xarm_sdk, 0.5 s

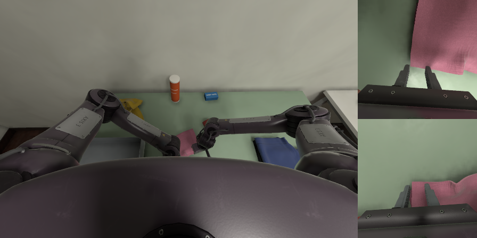R 294 -129 36, 0 0 -100, -34 94 0, 33. L 203 34 35, 0 0 -100, 53 -85 0, 36. Base. Head 0 62. Camera 120 -1 783, 47 0 -88, 0 -100 0
right.set_servo_cartesian([293.7, -129.1, 35.6, 179.7, 0.0, -159.9])
right.set_gripper_position(257)
left.set_servo_cartesian([202.8, 33.8, 35.4, -179.9, -0.1, 32.1])
left.set_gripper_position(276)
base.move(0.0, 0.0, 0.0)
head.move(0.0, 62.0)

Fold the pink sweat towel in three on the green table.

right.set_servo_cartesian([292.9, -130.2, 33.1, 179.8, 0.3, -163.1])
left.set_servo_cartesian([202.7, 34.2, 33.0, -180.0, -0.4, 30.0])
base.move(0.0, 0.2, 0.0)
